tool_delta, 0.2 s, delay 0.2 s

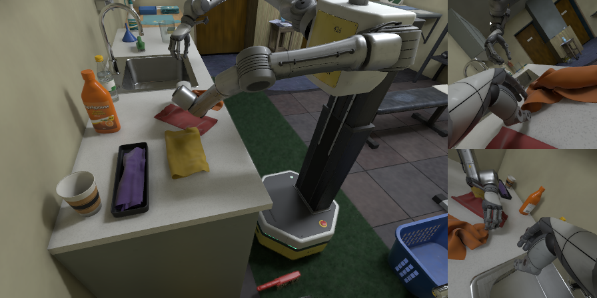R -200 423 1180, -5 100 -7, -57 -9 -81, 28, tips 15 28 134, 25 72 136, 6 73 135, -11 73 131. L -161 559 999, -9 85 52, 15 53 -84, 30, tips 15 -27 135, 25 -74 135, 7 -73 135, -11 -74 132. Base. Camera 1505, 2 66 75, 100 -3 0

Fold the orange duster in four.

R500500500500500500501t500500500i500500499m500501500r500501500 L500490509500500500500t500500500m499500500r500500500
